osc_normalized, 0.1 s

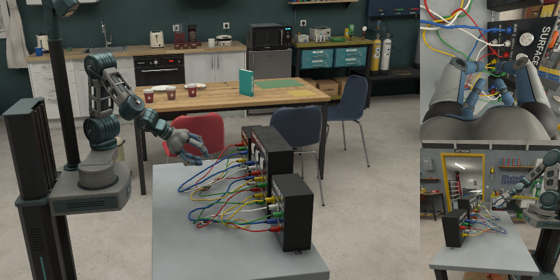R 468 32 215, 76 1 -64, 46 -70 54, 38, tips 0 -28 158, 28 0 157, 0 28 158, -28 0 157. Base. Camera 348 -1524 862, 9 93 -35, 99 -11 -3

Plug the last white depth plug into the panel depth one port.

done
